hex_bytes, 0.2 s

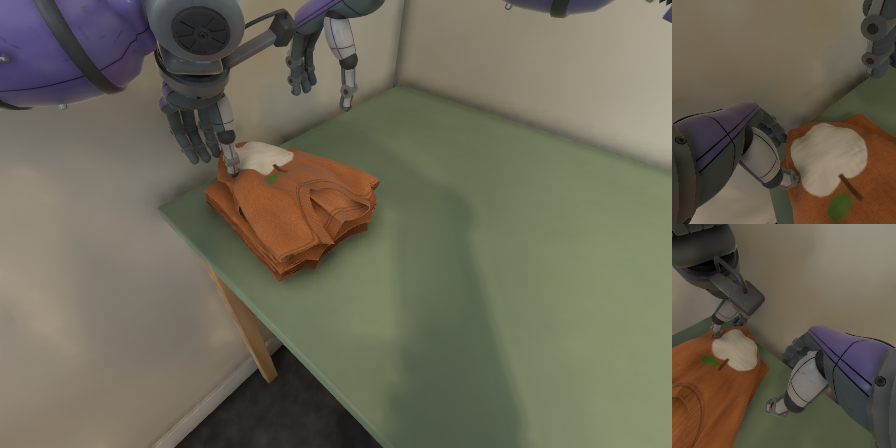R -17 172 419, 0 100 0, -79 0 61, 66, tips 15 10 125, 21 94 127, 4 88 125, -12 91 121. L -163 243 366, 4 100 -4, 68 -5 -73, 46, tips 15 -16 125, 21 -77 125, 4 -77 125, -12 -78 122. Base. Head 6 46. Camera 1126, 0 72 70, 100 0 0

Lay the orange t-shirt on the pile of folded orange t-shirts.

8008008008008008003F97FF73B8018008127E980083780080080080080080080080080080084E800800800800800800800800800800800800800800800800800
